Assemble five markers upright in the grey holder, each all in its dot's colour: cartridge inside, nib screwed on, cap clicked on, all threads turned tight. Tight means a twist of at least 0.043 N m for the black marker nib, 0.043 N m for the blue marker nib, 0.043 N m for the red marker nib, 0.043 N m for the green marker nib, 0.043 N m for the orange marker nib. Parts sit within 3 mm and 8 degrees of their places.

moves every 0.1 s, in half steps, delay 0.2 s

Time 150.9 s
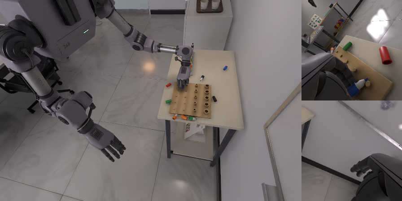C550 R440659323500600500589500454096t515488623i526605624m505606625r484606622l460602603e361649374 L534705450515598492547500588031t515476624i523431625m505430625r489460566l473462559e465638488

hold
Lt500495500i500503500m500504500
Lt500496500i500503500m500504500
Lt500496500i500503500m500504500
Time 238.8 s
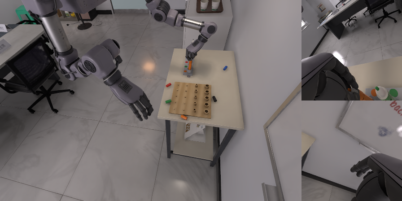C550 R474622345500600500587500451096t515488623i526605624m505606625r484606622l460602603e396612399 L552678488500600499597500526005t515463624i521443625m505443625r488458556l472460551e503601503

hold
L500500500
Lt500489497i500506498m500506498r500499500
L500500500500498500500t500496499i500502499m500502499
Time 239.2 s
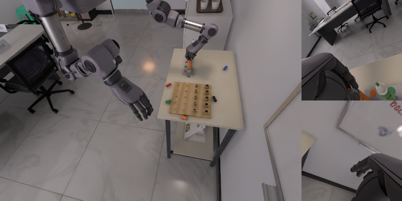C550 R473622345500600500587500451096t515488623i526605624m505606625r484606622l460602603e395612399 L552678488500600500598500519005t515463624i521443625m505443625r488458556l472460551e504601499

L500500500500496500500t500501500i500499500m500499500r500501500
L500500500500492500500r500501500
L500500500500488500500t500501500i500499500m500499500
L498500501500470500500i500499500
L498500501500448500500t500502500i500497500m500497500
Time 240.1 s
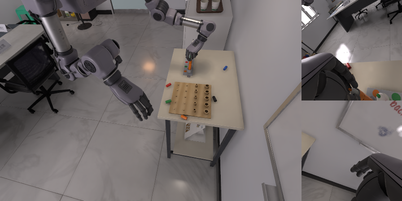C550 R474622345500600500587500451096t515488623i526605624m505606625r484606622l460602603e395612399 L552678488500600501578499563016t515468625i522437625m505437626r488459557l472461552e498602514

L495500498497380499500r500500505l500501504
L496500500497382499500r500500504l500500503
L497500499499380498500
L497500497499380498500l500500501
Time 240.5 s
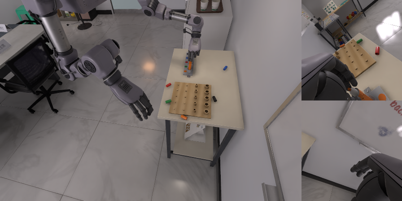C550 R473622345500600500587500451096t515488623i526605624m505606625r484606622l460602603e395612399 L551678489499600502504499600020t515471625i522436625m505436626r489460564l473463558e480602533

L498500494499384496500
L500498496499388496500
L500498496501394497500
L500500496501392497500
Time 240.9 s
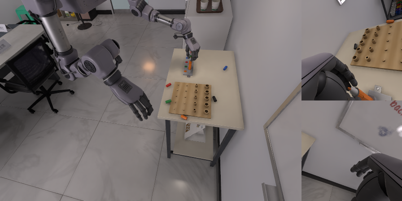C550 R473622345500600500587500451096t515488623i526605624m505606625r484606622l460602603e395612399 L551678488498600500429499570020t515471625i522436625m505436626r489460566l473462559e461606530

L500500496501390497500
L503500497503384497500
L503500497504382499500
L503500497504380499500
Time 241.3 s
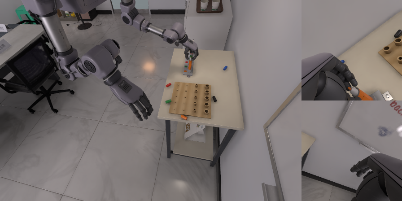C550 R473622345500600500587500451096t515488623i526605624m505606625r484606622l460602603e396612399 L551678488499600499400499499020t515471625i522436625m505436626r489460566l473463559e452611513

L504498499504382499500
L504498499504380499500
L504498499502380499500
L502498499503380501500
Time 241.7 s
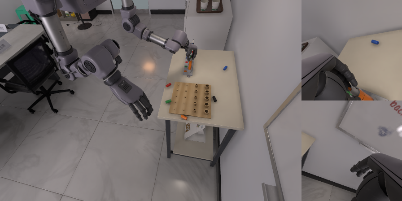C550 R473622345500600500587500451096t515488623i526605624m505606625r484606622l460602603e396612399 L551678487499600499427499432020t515471625i522436625m505436626r489460566l473463559e458613498

L503498501503382501500
L503498501503380501500
L503496501501392504500
L501496502501406504500
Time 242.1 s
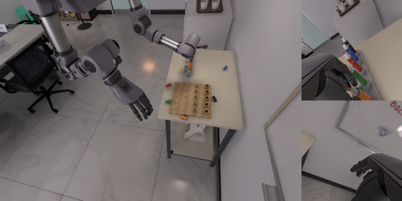C550 R473622345500600500587500451096t515488623i526605624m505606625r484606622l460602603e395612399 L552678487501600499514499401020t515471625i522436625m505436626r489460566l473463559e482609485

L499498503501434502500
L498498501501468502500
hold
L500500500
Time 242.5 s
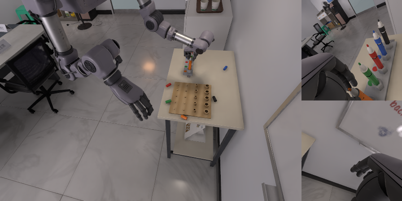C550 R474622345500600500587500451096t515488623i526605624m505606625r484606622l460602603e395612399 L552678488501600500566500425020t515471625i522436625m505436626r489460566l473463559e494605485

hold
hold
L500500500500504500500t500497500i500502500m500503500
L500500500500506500500t500494500i500505500m500506500
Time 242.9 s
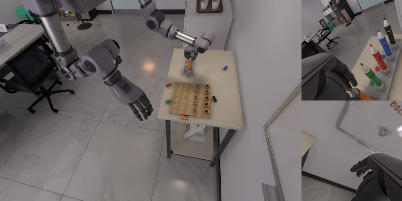C550 R473622345500600500587500451096t515488623i526605624m505606625r484606622l460602603e395612399 L552678488500600500567500426020t515471625i522436625m505436626r489460566l473463559e494605485

L500500500500506500500
L500500500500504500500t500494500i500505500m500506500
L500500500500506500500t500495500i500505500m500506500
L500500500500512500500t500499500i500505500m500501499
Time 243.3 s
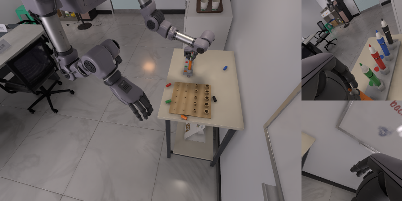C550 R473622345500600500587500451096t515488623i526605624m505606625r484606622l460602603e395612399 L552678488500600500564500423010t515465625i522441625m505441626r489460566l473463559e493605485

L499502498500532500500
L499502498500554500500t501492497m500505497
L497502499500582500500t501485495i500504497m500508497r500500497l500500498
L497502499500604500500t502482494i500506497m500509497
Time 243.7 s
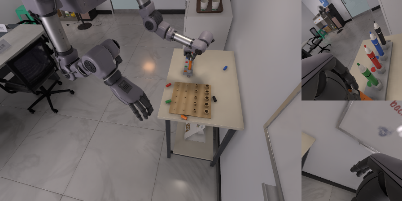C550 R474622345500600500587500451096t515488623i526605624m505606625r484606622l460602603e396612399 L552678488500600500546500411007t515465625i521443626m505442625r489460566l473463559e488607484

L496502500500618500500t501484495i499507497r500500497l500500497
L497500499499620498500r500500497
L497500499499620498500t500486495r500500497l500500498
L496502501499618498500l500500498
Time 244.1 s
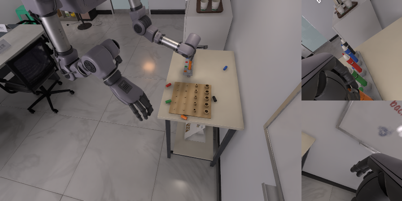C550 R473622345500600500587500451096t515488623i526605624m505606625r484606622l460602603e396612399 L552678487499600500469500405004t516462624i521443625m505443625r489460562l473462556e469612490

L496502501499620498500r500500497l500500498
L496502501497616499500
L496502501498618501500r500499497l500499498
L499502503498616501500
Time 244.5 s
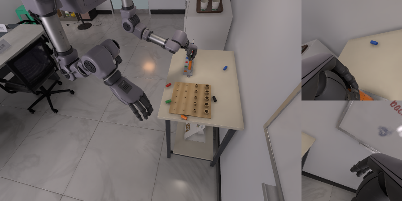C550 R473622345500600500587500451096t515488623i526605624m505606625r484606622l460602603e395612399 L551678487499600501413500451004t516463624i521443625m505444625r489460559l473462554e456612500

L499502503497616499500
L499502503496612500500t499486495r500499499l500499498
L497502503496606501500
L499502503499606503500
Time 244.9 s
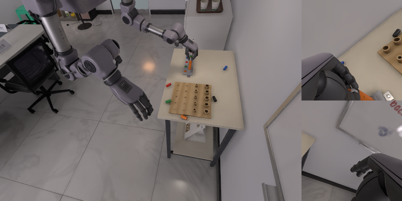C550 R473622345500600500587500451096t515488623i526605624m505606625r484606622l460602603e395612399 L551678488500600501409500541004t516463624i521443625m505444625r488459557l473461552e455608524

L499502503499610503500r500498499l500499499
L499502503497616503500
L500502504497620503500
L501502504497616503500
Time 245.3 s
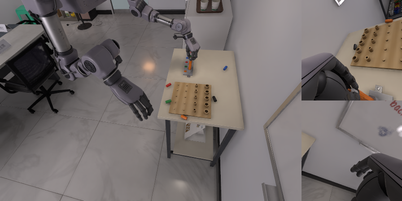C550 R473622345500600500587500451096t515488623i526605624m505606625r484606622l460602603e395612399 L551678488501600502455499589004t516463624i521444625m505444625r488458556l472460551e467604534

L501500502498618505500
L501500502500618504500
L502502499501618504500
L502500499501620502500
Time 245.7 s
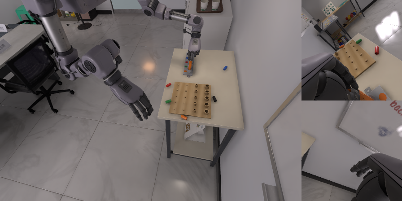C550 R474622345500600500587500451096t515488623i526605624m505606625r484606622l460602603e395612399 L551678489501600500536499593004t515463624i521444625m505444625r488457556l472460550e487602528

L499500498501606504500
L500500500501592504500
L501500497503562503500
L500498500503528501500
